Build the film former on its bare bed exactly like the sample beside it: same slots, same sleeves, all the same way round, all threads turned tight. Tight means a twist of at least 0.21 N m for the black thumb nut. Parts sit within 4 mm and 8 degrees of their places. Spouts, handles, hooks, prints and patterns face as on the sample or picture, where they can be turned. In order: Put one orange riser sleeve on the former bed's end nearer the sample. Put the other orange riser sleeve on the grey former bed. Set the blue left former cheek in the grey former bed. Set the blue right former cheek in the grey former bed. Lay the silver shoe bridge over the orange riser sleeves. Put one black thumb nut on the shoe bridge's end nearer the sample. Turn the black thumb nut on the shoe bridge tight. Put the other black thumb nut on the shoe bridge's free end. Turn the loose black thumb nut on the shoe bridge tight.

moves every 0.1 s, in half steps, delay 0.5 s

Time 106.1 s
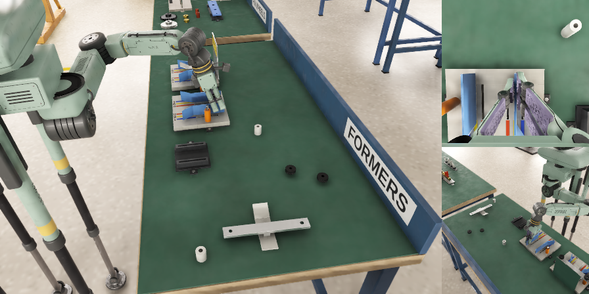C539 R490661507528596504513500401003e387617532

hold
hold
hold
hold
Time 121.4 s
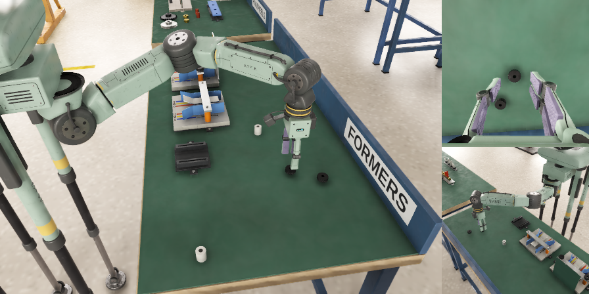C539 R542659433500600500497500600056e467601484

R500524500
R501536497
R501540497
R499536498
R500524500
R500514500
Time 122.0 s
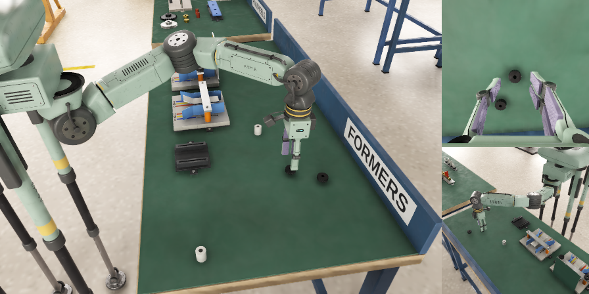C539 R542660433499600499497501600056e468602484

hold
hold
hold
R500500500500500500479
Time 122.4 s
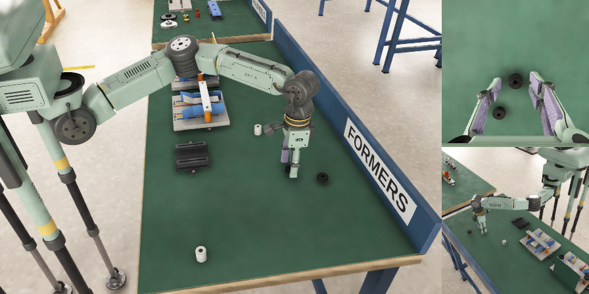C539 R542668432499600499497501600048e469606485

hold
hold
hold
hold
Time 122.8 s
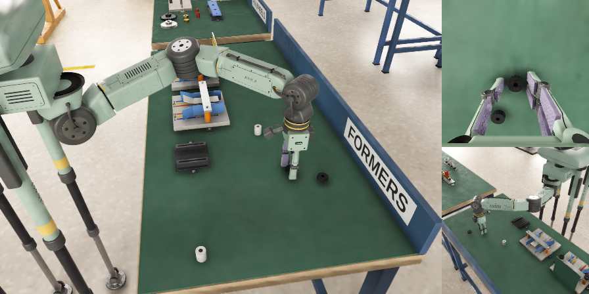C539 R542669432500600499497501600044e469607485

hold
R500498500
R500492500e498488497
R499482503
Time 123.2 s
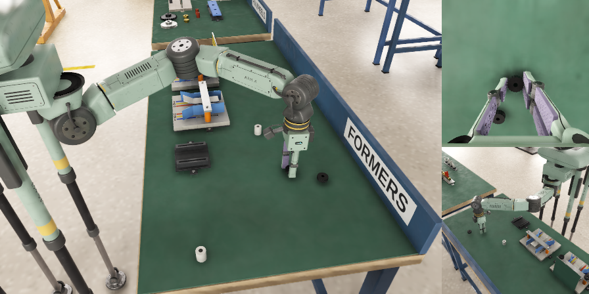C539 R542669432500600499497501600029e469607485

R498460504502498499500
R497440507500494500500
R488434519500484500500
R479442537500472500500e471462525
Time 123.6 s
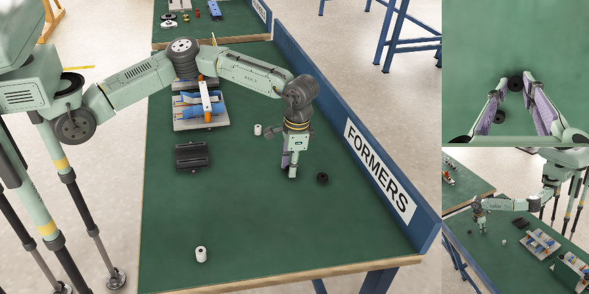C539 R542669432499600499497501600029e468606485

R464460559500456500500e460476549
R453472575501442502500e452492566
R447484584499434503500e443494571
R446488586498432501500e439500572
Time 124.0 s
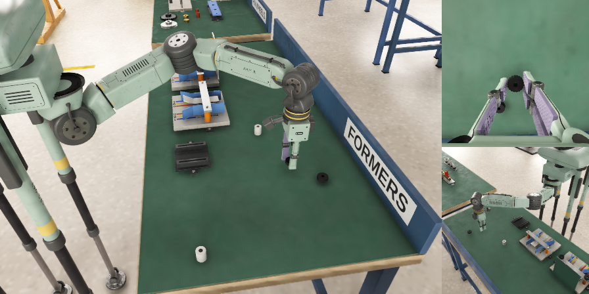C539 R541658434500600499492500600029e467601485

R445490589500432500500e435506570
R445490589501432502500e433500562
R445488592501428502500e427484553
R445488589501430502500e424484548
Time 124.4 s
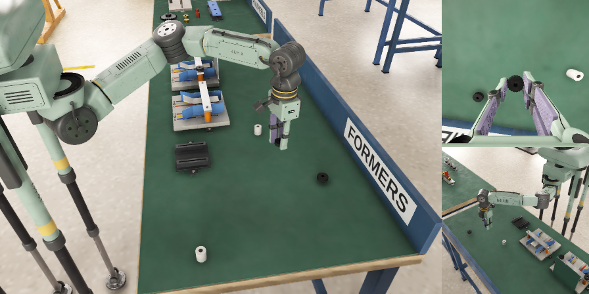C539 R532652448500600500456500590029e456597497

R444488588501432502500e428504548
R444488588499432503500e429510545
R445488589498430501500e425498538
R445488592500428500500e419484530
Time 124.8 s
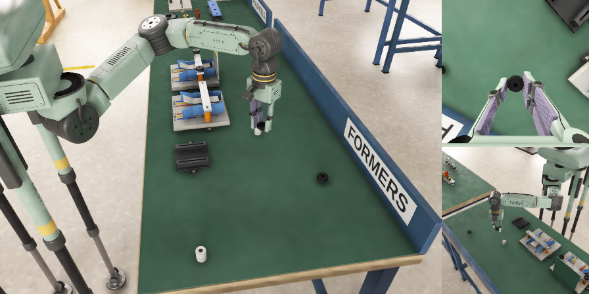C539 R521650466501600500419501558029e442596510

R445488589501430502500e421480522
R447488588501432502500e426486518
R446488586501432502500e430510523
R443488589500430500500e431514522
